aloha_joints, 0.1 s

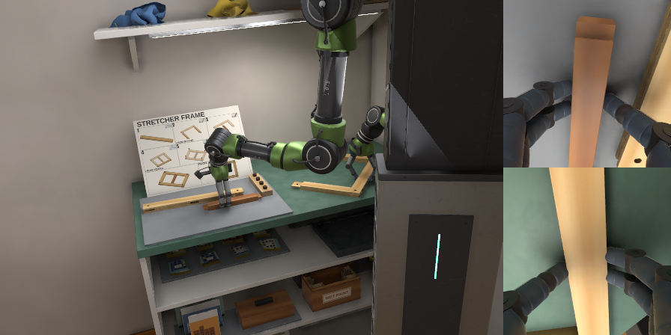R joints -39 15 76 23 -62 139, 464 130 20, -2 -7 -100, -27 -96 7, 32, tips 0 -25 145, 12 24 146, -12 24 146. L joints 73 -2 97 26 -70 132, 237 603 26, -6 -3 -100, 88 48 -7, 26, tips 0 22 145, 12 -21 146, -12 -20 146. Torso joints 746. Base. Camera -980 188 662, 90 22 -38, 21 -97 -9
[1.275, -0.031, 1.692, 0.453, -1.218, 2.300, 0.20, 0.000, 0.022, 0.145, 0.012, -0.021, 0.146, -0.012, -0.020, 0.146, -0.679, 0.255, 1.321, 0.397, -1.077, 2.419, 0.25, 0.000, -0.025, 0.145, 0.012, 0.024, 0.146, -0.012, 0.024, 0.146, 0.746, 0.000, 0.000, 0.000]

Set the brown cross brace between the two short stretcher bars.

[1.274, -0.030, 1.691, 0.451, -1.219, 2.301, 0.08, 0.000, 0.001, 0.136, 0.012, -0.005, 0.140, -0.012, -0.004, 0.140, -0.680, 0.257, 1.313, 0.396, -1.075, 2.420, 0.14, 0.000, -0.006, 0.139, 0.012, 0.006, 0.139, -0.012, 0.007, 0.140, 0.745, 0.000, 0.000, 0.000]
